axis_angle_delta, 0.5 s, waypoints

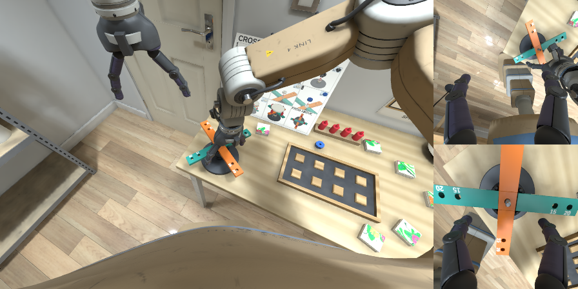R 368 -52 100, 5 3 -100, 48 -88 0, 123, tips 0 -70 147, 0 69 147. L 393 119 337, 0 0 -100, 0 -100 0, 126, tips 0 75 146, 0 -74 147. Base. Camera 90 -4 587, 54 -3 -84, -6 -100 0

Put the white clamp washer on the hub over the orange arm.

right position: -0.1 -5.5 4.1; rotation: -0.06 0.06 -1.00 7.2; gripper: 8.8; thumb: 0.0 1.6 0.0; index: 0.0 -2.2 0.0
left position: 0.0 0.0 0.0; rotation: 1.00 -0.08 0.04 0.1
base: 0.0 0.0 0.0
